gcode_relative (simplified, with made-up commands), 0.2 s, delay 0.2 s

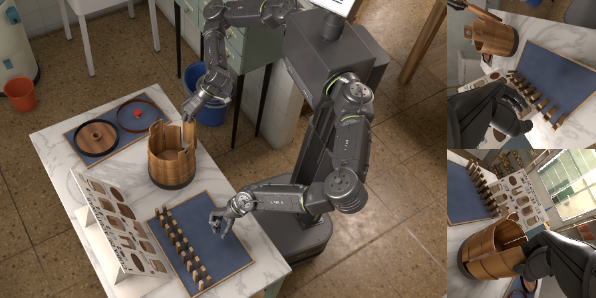R 459 -143 247, 16 -21 -97, 90 44 5, 2, tips 12 31 104, 21 45 105, 5 46 105, -9 35 47, -18 36 43. L 520 312 224, 41 48 -78, -26 88 40, 21, tips 13 -22 104, 20 -56 106, 5 -56 105, -9 -34 55, -18 -33 50. Base. Camera 836 906 1637, -26 -52 -82, -92 38 6

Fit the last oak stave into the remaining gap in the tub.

T1 G91 G1 X0.1 Y-0.6 Z-6.1 A0.0 B0.0 C0.0 S0.0
T2 G91 G1 X0.0 Y0.0 Z0.0 A0.0 B0.0 C0.0 S21.3
